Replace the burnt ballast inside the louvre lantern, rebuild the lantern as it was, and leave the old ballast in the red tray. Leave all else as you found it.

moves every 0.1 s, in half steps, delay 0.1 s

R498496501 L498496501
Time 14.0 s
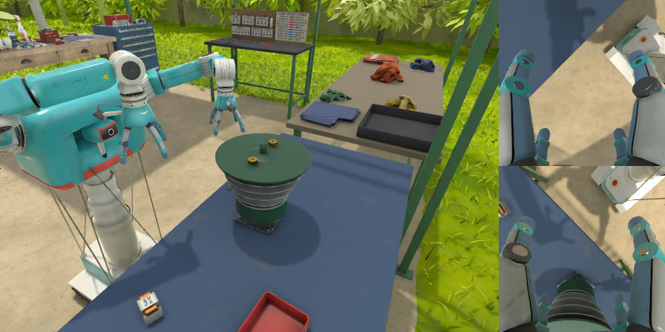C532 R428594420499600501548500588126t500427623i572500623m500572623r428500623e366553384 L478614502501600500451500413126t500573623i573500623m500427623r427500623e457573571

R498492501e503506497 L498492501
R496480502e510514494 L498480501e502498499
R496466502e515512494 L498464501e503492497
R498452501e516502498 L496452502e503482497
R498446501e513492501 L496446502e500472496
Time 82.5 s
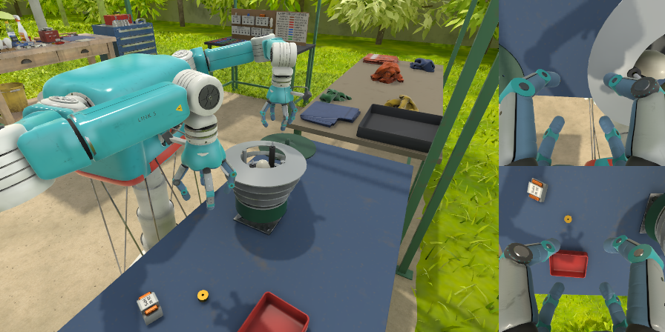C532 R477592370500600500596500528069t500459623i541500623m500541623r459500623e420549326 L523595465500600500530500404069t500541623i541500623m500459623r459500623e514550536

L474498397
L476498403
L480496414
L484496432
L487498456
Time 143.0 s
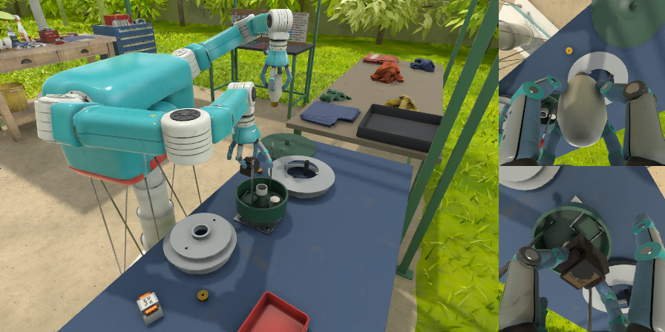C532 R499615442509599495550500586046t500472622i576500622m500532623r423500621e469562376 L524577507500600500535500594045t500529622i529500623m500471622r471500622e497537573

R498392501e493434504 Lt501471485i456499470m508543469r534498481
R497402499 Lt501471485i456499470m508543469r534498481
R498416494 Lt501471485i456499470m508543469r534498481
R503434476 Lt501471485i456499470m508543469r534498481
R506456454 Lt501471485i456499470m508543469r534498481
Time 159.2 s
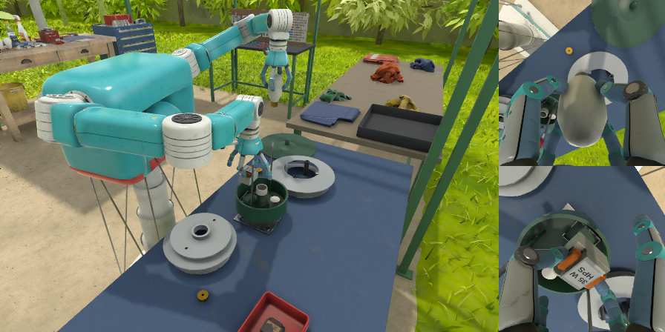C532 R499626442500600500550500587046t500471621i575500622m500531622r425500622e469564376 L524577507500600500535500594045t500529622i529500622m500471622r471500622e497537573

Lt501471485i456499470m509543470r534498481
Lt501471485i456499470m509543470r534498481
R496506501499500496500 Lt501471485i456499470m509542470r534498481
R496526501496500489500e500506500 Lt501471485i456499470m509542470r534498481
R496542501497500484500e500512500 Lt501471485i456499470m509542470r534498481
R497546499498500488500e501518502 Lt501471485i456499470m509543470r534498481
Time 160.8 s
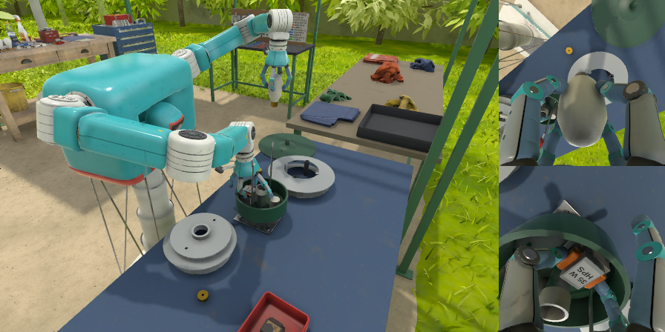C532 R499646441510599498550497586046t500470622i575500622m500530622r417500618e469574377 L524577507500600500535500594045t500529622i529500622m500471622r471500622e497538573

Lt501471485i456499470m509542470r534498481
R494502502t500523490m500465481r503500502 Lt501471485i456499470m509542470r534498481
R494498502t500499500m500499500r501500500 Lt501471485i456499470m509542470r534498481
R494494502t500498500m500501500 Lt501471485i456499470m509542470r534498481
R496494501t500497500m500501500r502500501 Lt501471485i456499470m509542470r534498481
R496480501t500497500m500502500 Lt501471485i456499470m509542470r534498481
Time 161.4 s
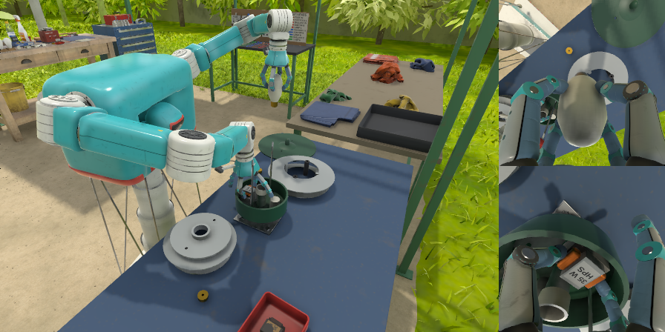C532 R499646442510600498550497586052t500468622i575500622m500533623r416500617e469574377 L524577507500600500535500594045t500529622i529500622m500471622r471500622e497538573

R496458501t500492501i506500497m500507500r499500500 Lt501471485i456499470m509542470r534498481
R498438501t500492501i513500493m500510500r494500496 Lt501471485i456499470m509542470r534498481
R498424501i514500492m500508500r492500495 Lt501471485i456499470m509542470r534498481
R498410501t500497500i513500491m500504500r492500494 Lt501471485i456499470m509542470r534498481
R498398501t500498500i509500493r494500495e498438494 Lt501471485i456499470m509542470r534498481e502500499
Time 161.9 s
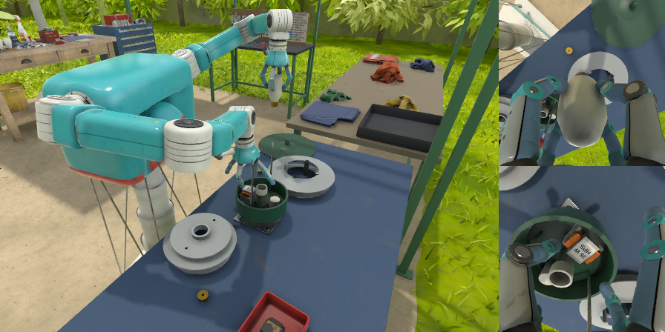C532 R499632442509600498550497587069t500459623i588500615m500542623r411500614e469567376 L524577507500600500535500594045t500529622i529500623m500471622r471500622e497538573

R498390501i507500495r495500496e494432496 Lt501471485i456499470m509542470r534498481
R498388501 Lt501471485i456499470m509542470r534498481
R498398501501516502500 Lt501471484i456499470m509542469r534498480
R500416500503544503500r499500499 Lt501471484i456499470m509542469r534498480
R502440499504566507500 Lt501471484i456499470m509542469r534498480
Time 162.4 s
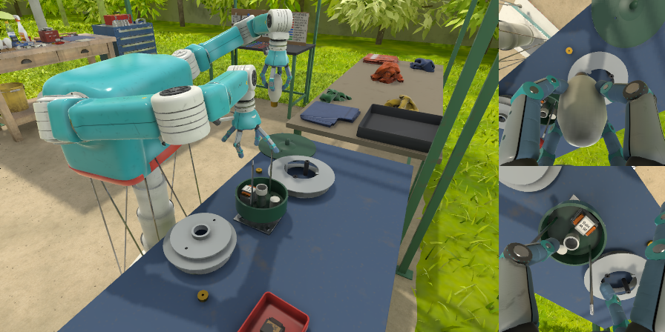C532 R499604442508600497558497581071t500458623i596500609m500542623r404500609e468551375 L523576507500600500535500594045t500529622i529500622m500471622r471500622e497538573

R507458496505580509500 Lt501471485i456499471m509542470r534498481
R513474494507578508500e497480503 Lt501471485i456499471m509542470r534498481
R516482491506564504500e498486501 Lt501471485i456499470m509542470r534498481
R512488492503542503500 Lt501471485i456499470m509542470r534498481
R505494496503518501500 Lt501471485i456499470m509542470r534498481
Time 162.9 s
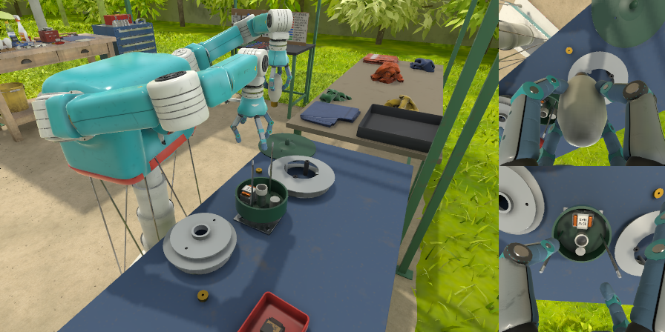C532 R502595440500600499596500529071t500458623i596500609m500542623r404500608e467544377 L523576507500600500535500594045t500529622i529500623m500471622r471500622e497537573

Lt501471484i456499470m509542470r534498480
R498498501 Lt501471484i456499470m509542470r534498480
Lt501471484i456499470m509542470r534498480
Lt501471485i456499470m509542470r534498480
Rt500499500 Lt501471485i456499470m509542470r534498480
Rt500495502i497500503m500505502r503500503 Lt501471484i456499470m509542470r534498480
Rt500485503i490500508m500514503r510500508 Lt501471484i456499470m509542470r534498480
Rt500478501i482500512m500523501r518500512 Lt501471484i456499470m509542470r534498480
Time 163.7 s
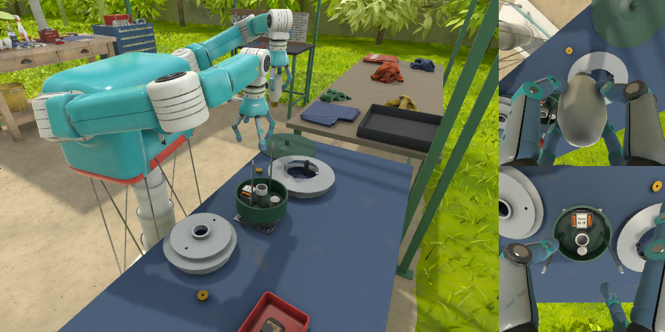C532 R503595440500600500597500525074t500456624i595500609m500544623r404500609e467545376 L524577507500600500535500594045t500529622i529500622m500471622r471500622e497537573

Rt500477498i480500511m500524498r520500511 Lt501471485i456499470m509542470r534498480
Rt500484497i486500507r515500507 Lt501471485i456499470m509542470r534498480
Rm500509498r508500504 Lt501471484i456499470m509542470r534498480
Rr503500502 Lt501471484i456499470m509542470r534498480
Lt501471484i456499470m509542470r534498480
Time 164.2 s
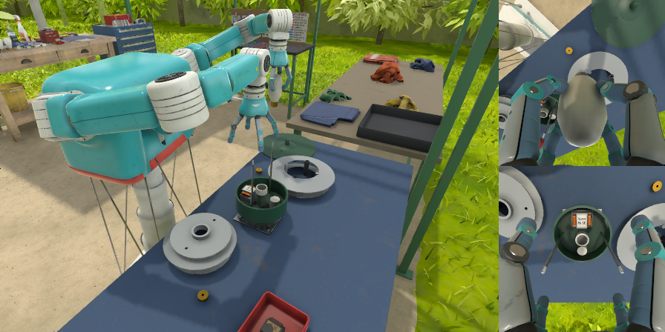C532 R502595440500600500597500525126t500428623i574500622m500571623r426500622e467545376 L524576507500600500535500594045t500529622i529500622m500471622r471500622e497537573

R495496497t500505500i495500500m500495500r506500500 Lt501471484i456499470m509542470r534498480
R481496481t500513500i487500500m500488500r512500500 Lt501471484i456499470m509542470r534498480
R462496462t500512500i488500500m500488500r512500500 Lt501471485i456499470m509542470r534498480
R446496444t500510500i488500500m500489500r511500500 Lt501471485i456499470m509542470r534498480
R438496432t500506500i488500500m500489500r511500500 Lt501471484i456499470m509542470r534498480
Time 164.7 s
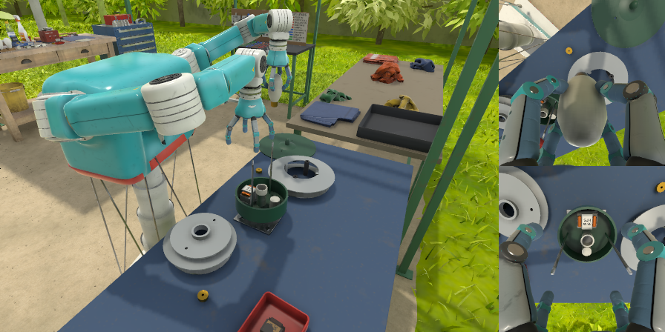C532 R499595436500600500597500525110t500438623i562500623m500562624r438500623e465545371 L524577507500600500535500594045t500529622i529500622m500471622r471500622e497537573

R432496428t500505500i488500500m500489500r512500500 Lt501471484i456499470m509542470r534498480
R429494425t500504500i488500500m500489500r511500500e444492420 Lt501471484i456499470m509542470r534498480
R428498423t500505500i495500500m500490500r505500500 Lt501471484i456499470m509542470r534498480
R429502425t500507500i495500500m500496500r505500500 Lt501471484i456499470m509542470r534498480
R432520430t500509500i496500500m500496500r504500500 Lt501471484i456499470m509542470r534498480
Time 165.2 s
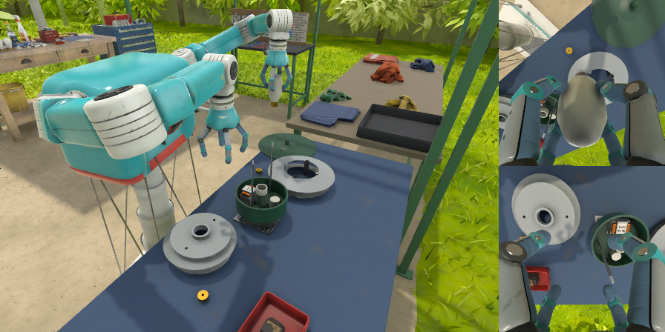C532 R481595416500600500597500525086t500447623i547500623m500547623r453500623e451544349 L523577507500600500535500594045t500529622i529500622m500471622r471500622e497538573

R441542435t500502500i493500499m500493499r507500499 Lt501471484i456499470m509542470r534498480
R451566449t500517497i470500492m500469491r529500492 Lt501471484i456499470m509542470r534498480
R464582461t500504500i500500501m500500499r501500500 Lt501471484i456499470m509542470r534498480
R477588476i507500501m500508501 Lt501471484i456499470m509542470r534498480
R487586485m500515503 Lt501471484i456499470m509542470r534498480
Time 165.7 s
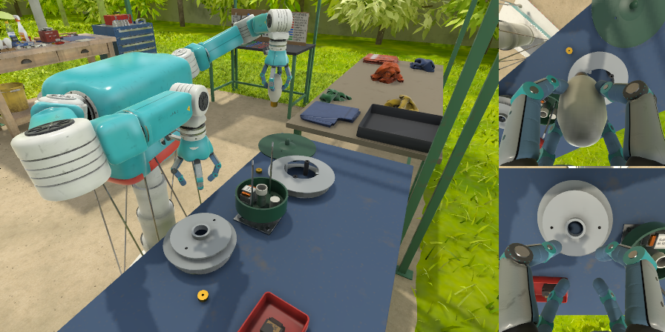C532 R466609399500600500597500525052t500462622i529500621m500528620r471500620e436551333 L523576507500600500535500594045t500529622i529500622m500471622r471500622e497538573

R492572494 Lt501471484i456499470m509542470r534498480
R495554497i503500500r497500500e505530503 Lt501471484i456499470m509542470r534498480
R498528501e505512503 Lt501471484i456499470m509542470r534498480
Lt501471484i456499470m509542470r534498480
Lt501471484i456499470m509542470r534498480
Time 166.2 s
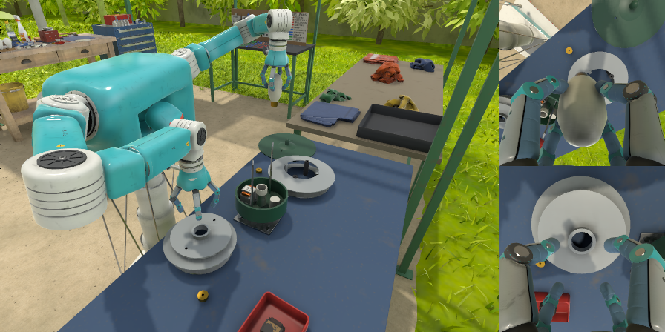C532 R464626397500600500597500525071t500458623i542500623m500542623r458500623e435561332 L523576507500600500535500594045t500529622i529500622m500471622r471500622e497538573

Lt501471484i456499470m509542470r534498480
R498500501 Lt501471484i456499470m509542470r534498480
R499520498 Lt501471484i456499470m509542470r534498480
R499542498 Lt501471484i456499470m509542470r534498480
R499556498 Lt501471484i456499470m509542470r534498480
R497564499497500499500 Lt501471484i456499470m509542470r534498480
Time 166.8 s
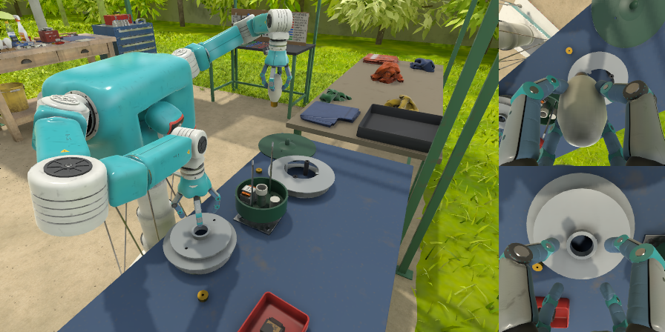C532 R464633397500600500597500525071t500458623i542500623m500542623r457500623e435564332 L523576507500600500535500594045t500529622i529500622m500471622r471500622e497538573

R498556501 Lt501471484i456499470m509542470r534498480
R498546501 Lt501471484i456499470m509542470r534498480
R499540498 Lt501471484i456499470m509542470r534498480
R500536500 Lt501471484i456499470m509542470r534498480
R498520501 Lt501471484i456499470m509542470r534498480
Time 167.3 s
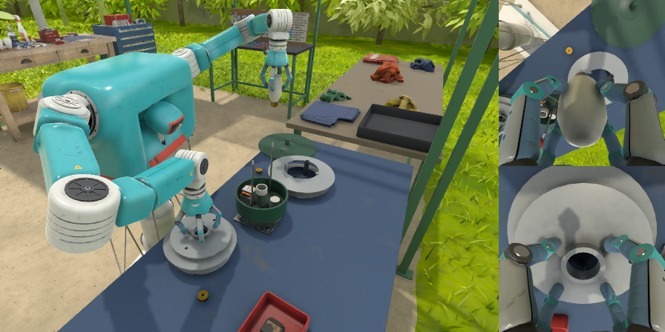C532 R464647397500600499597500525071t500458623i542500623m500542623r457500623e436574333 L523576507500600500535500594045t500529622i529500622m500471622r471500622e497538573

Lt501471484i456499470m509542470r534498480
R497500499500500500500 Lt501471484i456499470m509542470r534498480
Ri501500501 Lt501471484i456499470m509542470r534498480
Rt500504500i496500501m500496500r504500500 Lt501471484i456499470m509542470r534498480
Rt500512500i488500501m500488500r512500500 Lt501471484i456499470m509542470r534498480
Rt500512500m500488500r512500500 Lt501471484i456499470m509542470r534498480
